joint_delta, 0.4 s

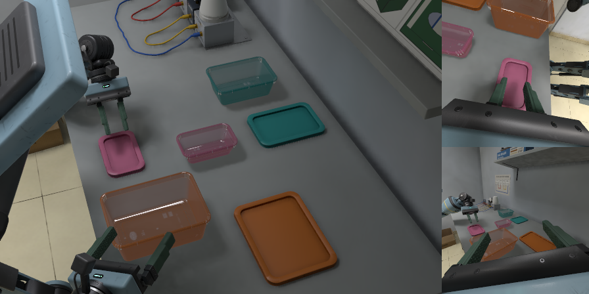R joints 56 29 5 140 -92 70 -28, 425 -138 1065, 40 91 -7, 87 -36 32, 110. L joints 5 45 48 135 -75 96 -48, 307 350 868, 24 -67 -71, -94 -33 0, 35. Torso joints 329. Camera 558 -712 1842, 1 71 -70, 100 -1 0

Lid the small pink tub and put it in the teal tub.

L484463425512424458469500
